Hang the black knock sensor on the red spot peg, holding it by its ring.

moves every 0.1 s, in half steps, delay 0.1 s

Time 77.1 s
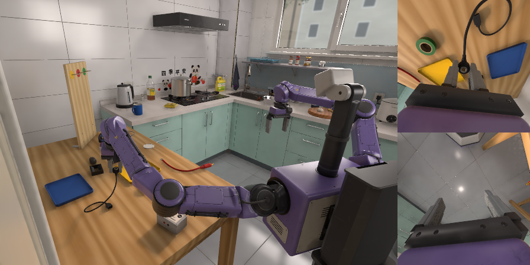C521 R606602519500600500405500470094e679560479 L416619450482595527404489476027e479605384

L502388521535480520500
L502390519535480520500
L502390519537480520500
L500390518537480518500
L500388518535480518500
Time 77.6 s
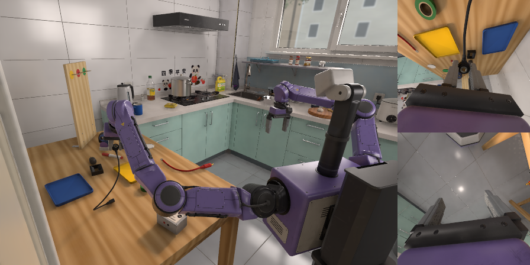C521 R606602519500600500405500470094e679560479 L416594454464581547411484458027e480604382

L502386519535480518500
L502386519535480520500
L505386517537480520500
L504388519535480518500
L506386520537480518500e501478515
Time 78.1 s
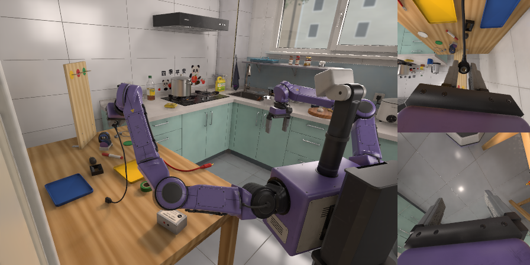C521 R606602519500600500405500470094e679560479 L416569458445560559421487440027e481599383

L507386524535480518500
L509392526535482518500
L512400529533484517500
L513416527529486516500
L513434525522490513500
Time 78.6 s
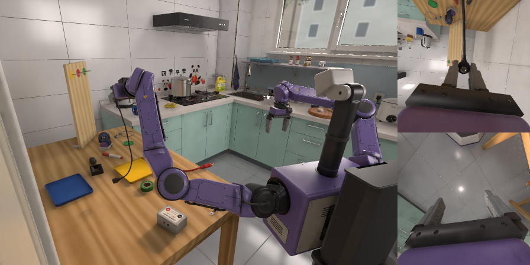C521 R606602519500600500405500470094e679560479 L418544465430534563432495427027e482593386

L509462516513494507500
L505482507507498504500
hold
hold
hold
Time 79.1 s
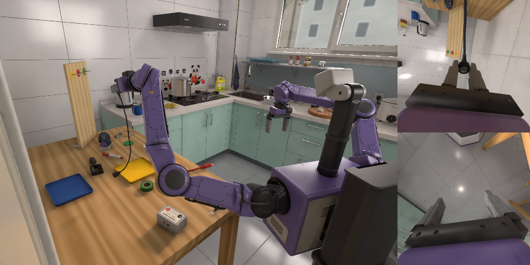C521 R606602519500600500405500470094e679560479 L419541466428530563433497426027e482592387

hold
hold
L502500500
hold
hold
